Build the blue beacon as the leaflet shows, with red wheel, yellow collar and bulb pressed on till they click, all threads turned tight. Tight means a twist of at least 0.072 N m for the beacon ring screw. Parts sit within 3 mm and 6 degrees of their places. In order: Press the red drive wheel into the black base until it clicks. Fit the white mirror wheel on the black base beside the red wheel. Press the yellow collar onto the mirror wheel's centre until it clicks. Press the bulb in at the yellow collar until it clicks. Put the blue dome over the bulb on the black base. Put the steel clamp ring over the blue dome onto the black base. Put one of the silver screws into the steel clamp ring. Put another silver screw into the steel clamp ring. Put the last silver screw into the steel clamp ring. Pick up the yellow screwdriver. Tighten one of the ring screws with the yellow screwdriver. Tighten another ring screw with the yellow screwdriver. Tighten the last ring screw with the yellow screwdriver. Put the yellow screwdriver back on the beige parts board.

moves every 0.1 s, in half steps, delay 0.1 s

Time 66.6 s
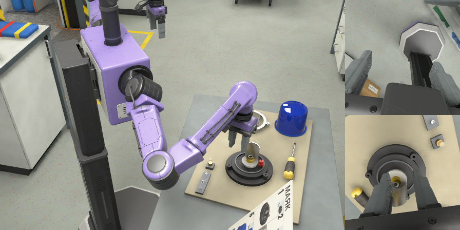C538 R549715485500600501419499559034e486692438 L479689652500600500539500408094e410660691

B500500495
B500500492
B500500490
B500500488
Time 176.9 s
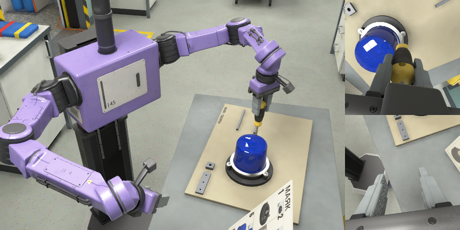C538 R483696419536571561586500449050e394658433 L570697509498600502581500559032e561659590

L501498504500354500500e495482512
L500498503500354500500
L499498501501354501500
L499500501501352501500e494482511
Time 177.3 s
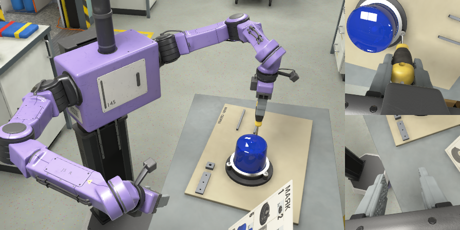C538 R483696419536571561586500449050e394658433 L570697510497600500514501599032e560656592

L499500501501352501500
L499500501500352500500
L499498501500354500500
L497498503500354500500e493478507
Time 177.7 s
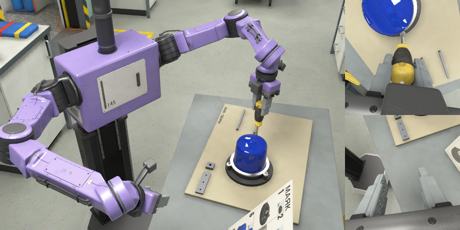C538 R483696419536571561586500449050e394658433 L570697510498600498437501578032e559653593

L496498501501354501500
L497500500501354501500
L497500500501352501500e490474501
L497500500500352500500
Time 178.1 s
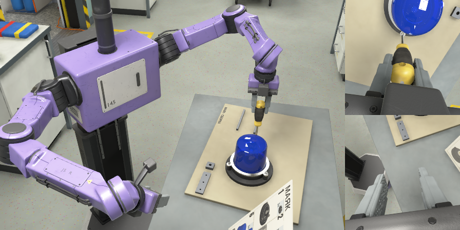C538 R483696419536571561586500449050e394658433 L570697510500600497400500509032e558649594

L497498500500352500500
L497498500500354500500e488466495
L499498499500354500500
L499500499500354500500e485464489
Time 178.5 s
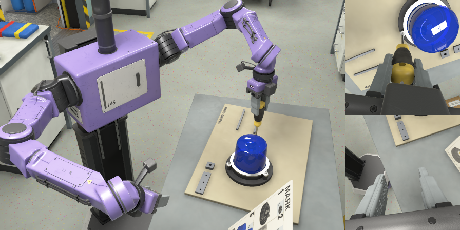C538 R483696419536571561586500449050e394658433 L569697510502600498425500434032e556644594

L500500497500352500500
L500500497500360500500e481462488
L500504500500398500500
L500510500500442500500
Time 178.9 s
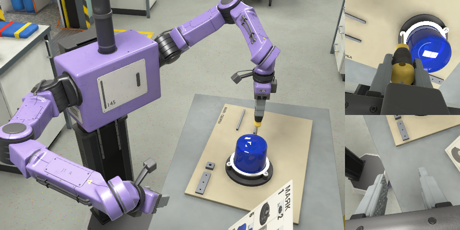C538 R483696419536571561586500449050e394658433 L569697509503600500493501400032e553637592

hold
hold
hold
hold
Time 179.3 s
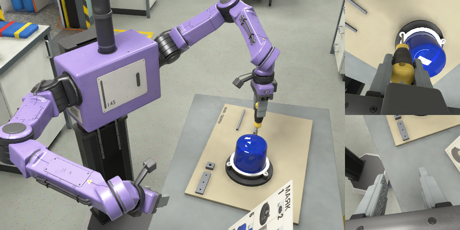C538 R483696419536571561586500449050e394658433 L569698509503600500510500401032e552636591

L499504501501546501500
L500504503501592501500e515530511
L500504503501630501500
L501504504501646501500
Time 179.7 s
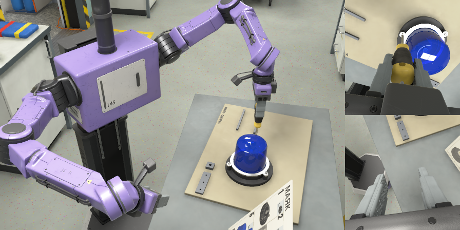C538 R483696419536571561586500449050e394658433 L569698509504600500483500401032e553637592

L501504504500652500500e519546512
L501504504500652500500
L501504504500654500500
L503504503500654500500e515540502
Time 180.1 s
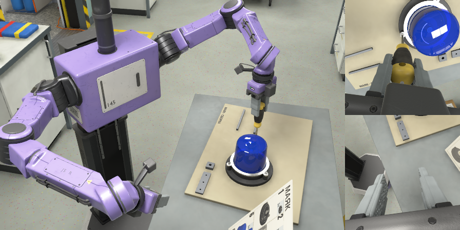C538 R483696419536571561586500449050e394658433 L569698510502600497412501453032e556645595

L503504503500654500500
L504502502500654500500
L504502502500654500500
L503502500500654500500e510528493
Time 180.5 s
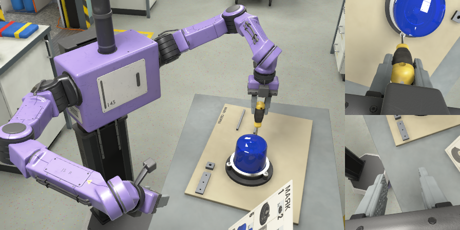C538 R483696419536571561586500449050e394658433 L570698510500600497403500524032e558649595

L503502500501652499500
L501504499501652499500
L501502499500652500500e508524491
L500502500499652499500
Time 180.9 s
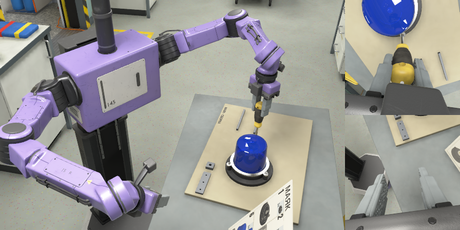C538 R483696419536571561586500449050e394658433 L570698510498600498452500588032e559653593

L500502500500654500500
L500502500500654500500e508526488
L501502499500654500500
L500502500500652500500
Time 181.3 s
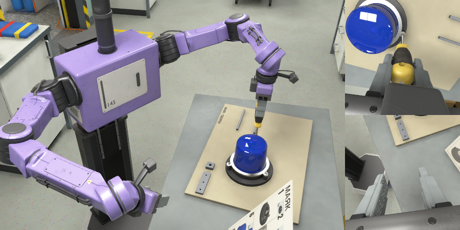C538 R483696419536571561586500449050e394658433 L570698509497600501534500594032e560656592

L499502499500652500500
L499502499500652500500e506530489
L499502499500652500500
L499502501500642500500
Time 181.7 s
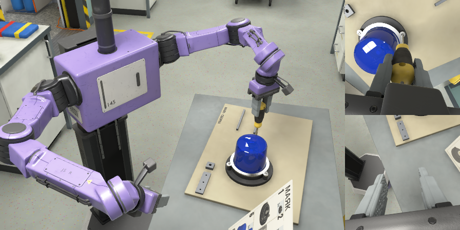C538 R483696419536571561586500449050e394658433 L570698509499600503592500538032e561660590

L499498501499590501500
L500492503499524501500
L501490501500452503500
L500490500501402501500
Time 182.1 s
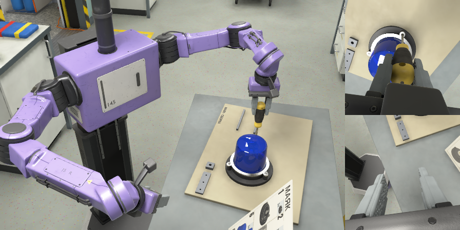C538 R483696419536571561586500449050e394658433 L570698509500600502600500495032e562663589

L500494500501372501500e496478504
L500498500501360499500
L501500501500354500500
L503500503500354500500
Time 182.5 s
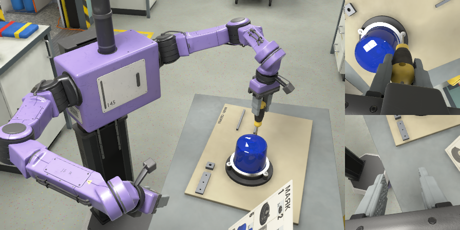C538 R483696419536571561586500449050e394658433 L570697509498600502581501558032e561659590

L501498504500354500500e495480512
L500498503500354500500
L499498501500352500500
L499500501501352501500
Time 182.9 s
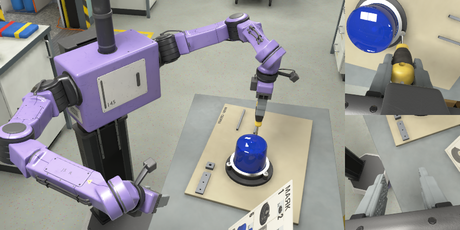C538 R483696419536571561586500449050e394658433 L570697510497600500514501599032e560656592

L499498501501352501500e492480509
L499498501501354501500
L499498501500354500500
L499500501500354500500e493478507
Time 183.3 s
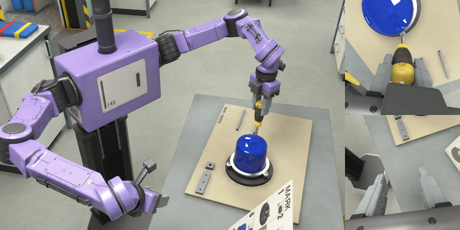C538 R483696419536571561586500449050e394658433 L570697510498600498438500578032e559652593

L496500501500354500500
L496500501501352501500
L497498500501352501500e490474501
L497498500501352501500
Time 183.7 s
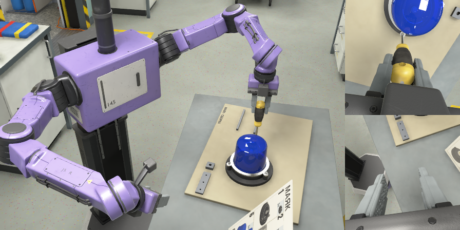C538 R483696419536571561586500449050e394658433 L570697510500600497400500509032e557648595

L497498500500354500500
L499498499500354500500e486466494
L499498499500354500500
L499500499500352500500
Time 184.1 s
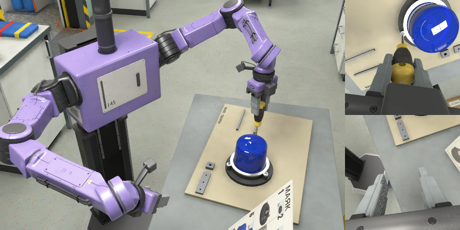C538 R483696419536571561586500449050e394658433 L569697510502600498425500434032e555643594

L499500499500352500500e481458488
L499500499500360500500
L500504500500398500500
L501510499500450500500
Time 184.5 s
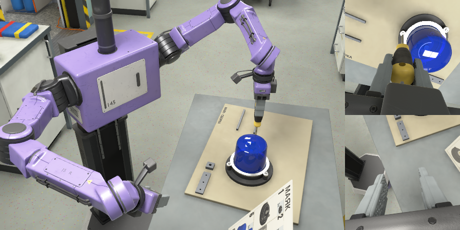C538 R483696419536571561586500449050e394658433 L569697509503600500494500400032e552637592

L501510501500522500500e508514503
L501510501500584500500e518534511
L501510501500624500500e523548517
L503510503500644500500e522550515
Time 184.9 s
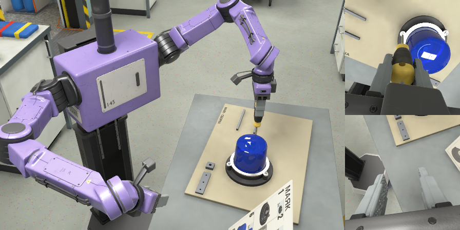C538 R483696419536571561586500449050e394658433 L569697509503600500483501401032e552636592

L503510503500650500500e520548514
L504510504500654500500e519546512
L505510503500654500500e516542509
L505510503500654500500e515540505
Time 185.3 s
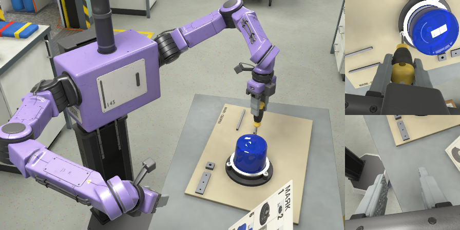C538 R483696419536571561586500449050e394658433 L569698510502600497412501453032e556645594

L504506502501654501500e513534502
L503506503500654500500
L503506503500654500500
L503504500500654500500e510530493
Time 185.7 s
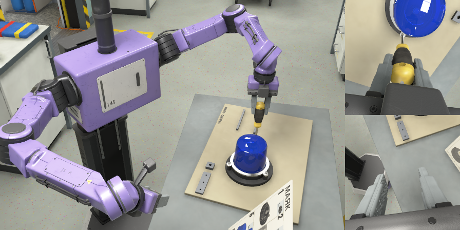C538 R483696419536571561586500449050e394658433 L570698510500600497403501524032e558649595

L503504500500654500500
L503504500500654500500
L503504500500654500500
L501504499499654499500e509528489
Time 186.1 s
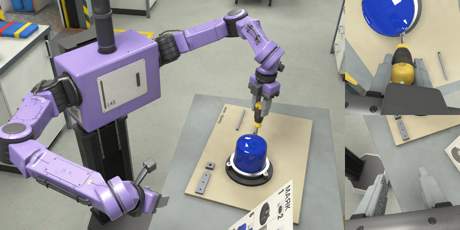C538 R483696419536571561586500449050e394658433 L570698510497600499462500592032e559653593

L501504499499654499500
L501504499500652500500
L501504499500652500500
L499504499500652500500
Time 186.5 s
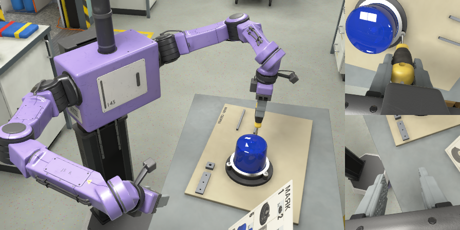C538 R483696419536571561586500449050e394658433 L570698509497600501533500595032e560656592

L499504499500654500500e506528489
L500504500500654500500
L500504500500654500500
L499504501499646501500
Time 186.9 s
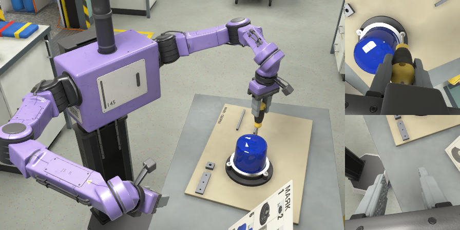C538 R483696419536571561586500449050e394658433 L570698509499600503592500539032e561659590

L499502501499608501500
hold
hold
hold
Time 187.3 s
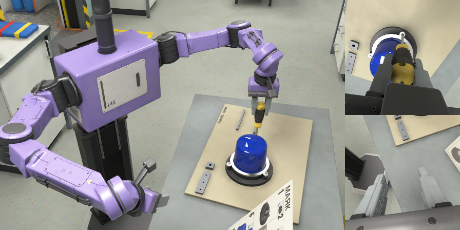C538 R483696419536571561586500449050e394658433 L570698509501600503599500485032e561662589

hold
hold
L500498500500486500500
L501492501501466501500
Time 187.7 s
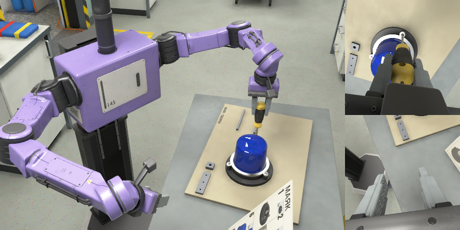C538 R483696419536571561586500449050e394658433 L570698509501600503599500484032e561662589

L501490501501428501500e499490501
L501492501500394500500
L501496501500370500500
L501498501500360500500
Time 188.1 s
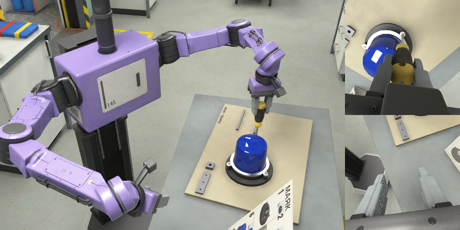C538 R483696419536571561586500449050e394658433 L570697509499600503597500523032e561661589

L501498501500356500500e494476511
L501498501500354500500
L500498503500352500500e494480514
L500498503500352500500
